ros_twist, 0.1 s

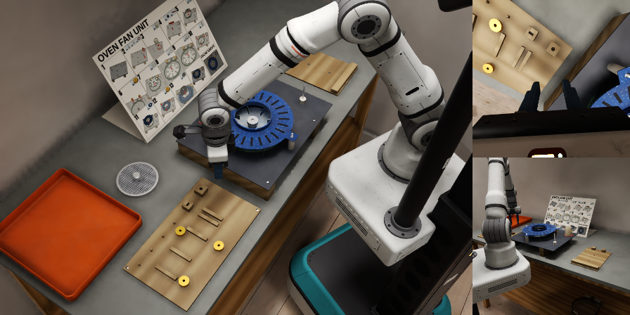R 288 461 129, 0 -1 -100, 90 -43 1, 38. Base. Camera -401 826 1170, 52 -32 -79, -52 -85 0

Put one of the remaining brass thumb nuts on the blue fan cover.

twist: {linear: {x: -0.075, y: 0.198, z: -0.093}, angular: {x: 0.02, y: 0.06, z: -0.23}}
gripper: {position: 0.038}
cmd_vel: {linear: {x: 0.000, y: 0.000}, angular: {z: 0.00}}
